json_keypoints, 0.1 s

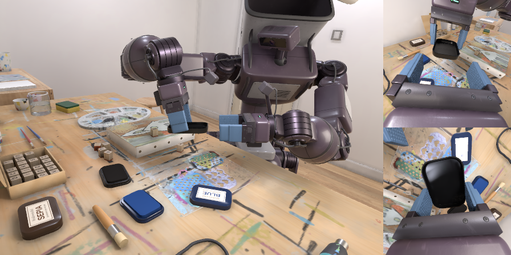R 767 -368 164, 12 29 -95, 99 -8 11, 70. L 772 -261 163, -7 -99 -9, -99 8 -11, 94. Camera 1346 -337 382, -93 -1 -37, -3 100 6
{"right": {"points": [751.7, -403.2, 278.0, 722.1, -364.4, 159.5, 811.2, -371.6, 169.0]}, "left": {"points": [780.4, -142.2, 174.3, 715.9, -257.1, 157.4, 828.9, -265.8, 169.4]}}

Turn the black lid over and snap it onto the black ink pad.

{"right": {"points": [751.8, -403.2, 277.9, 727.1, -364.8, 160.0, 806.2, -371.2, 168.3]}, "left": {"points": [780.5, -149.5, 173.4, 716.0, -264.4, 156.4, 829.0, -273.0, 168.4]}}
